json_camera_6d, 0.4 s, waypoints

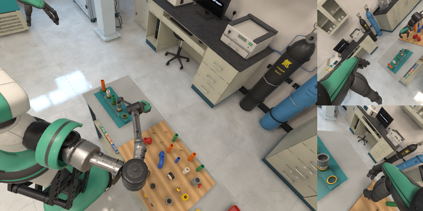R -111 42 1089, -15 55 82, 48 -68 55, 37, tips 15 21 124, 24 73 126, 6 73 125, -10 40 66, -21 39 60. L -550 -394 836, -15 56 82, -91 24 -33, 96, tips 15 12 123, 21 -106 124, 4 -106 125, -13 -107 122, -28 -104 102. Base. Camera 1111, 15 -56 -82
{"right": {"position": [-0.111, 0.042, 1.089], "rotation": [-0.864, -0.475, 0.165, 0.481, -0.684, 0.548], "gripper": 0.037, "thumb": [0.015, 0.021, 0.124], "index": [0.024, 0.073, 0.126], "middle": [0.006, 0.073, 0.125], "ring": [-0.010, 0.040, 0.066], "little": [-0.021, 0.039, 0.060]}, "left": {"position": [-0.550, -0.394, 0.836], "rotation": [0.379, 0.796, -0.472, -0.914, 0.240, -0.328], "gripper": 0.096, "thumb": [0.015, 0.012, 0.123], "index": [0.021, -0.106, 0.124], "middle": [0.004, -0.106, 0.125], "ring": [-0.013, -0.107, 0.122], "little": [-0.028, -0.104, 0.102]}, "base": [0.000, 0.000, 0.000]}

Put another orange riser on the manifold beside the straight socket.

{"right": {"position": [0.001, 0.142, 1.053], "rotation": [-0.869, -0.469, 0.161, 0.473, -0.688, 0.550], "gripper": 0.037, "thumb": [0.015, 0.021, 0.125], "index": [0.024, 0.072, 0.125], "middle": [0.007, 0.073, 0.126], "ring": [-0.010, 0.040, 0.066], "little": [-0.021, 0.039, 0.060]}, "left": {"position": [-0.550, -0.394, 0.836], "rotation": [0.379, 0.796, -0.472, -0.914, 0.241, -0.328], "gripper": 0.096, "thumb": [0.015, 0.012, 0.123], "index": [0.021, -0.106, 0.124], "middle": [0.004, -0.106, 0.125], "ring": [-0.013, -0.107, 0.122], "little": [-0.028, -0.104, 0.102]}, "base": [0.000, 0.000, 0.000]}
